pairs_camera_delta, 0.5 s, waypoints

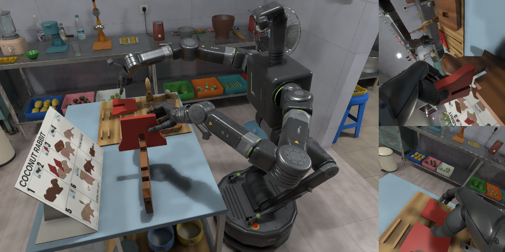R -381 -203 1390, -31 84 45, -29 -53 80, 67, tips 15 6 124, 23 88 126, 6 88 125, -10 40 66, -21 39 59. L -139 5 930, -89 45 11, 14 48 -86, 12, tips 15 -30 124, 21 -57 126, 4 -57 125, -13 -57 122, -28 -87 110. Base. Camera 772, -1 -81 -59

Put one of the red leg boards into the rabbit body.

R: position x=-6 y=+22 z=+42 rotation rx=+2.3 ry=+5.1 rz=+1.8 grip=-1 thumb thumb_x=+0 thumb_y=-1 thumb_z=+0 middle middle_x=+0 middle_y=+1 middle_z=+0 ring ring_x=+0 ring_y=+0 ring_z=+0 little little_x=+1 little_y=+0 little_z=+0 | L: position x=+1 y=+0 z=+0 rotation rx=+0.0 ry=+0.0 rz=+0.1 grip=-12 thumb thumb_x=-2 thumb_y=-34 thumb_z=-15 index index_x=-1 index_y=+22 index_z=-10 middle middle_x=+0 middle_y=+9 middle_z=-4 ring ring_x=+1 ring_y=+7 ring_z=-3 little little_x=+0 little_y=-1 little_z=+0 | base forward=+0 left=+0 turn_left=+0.0
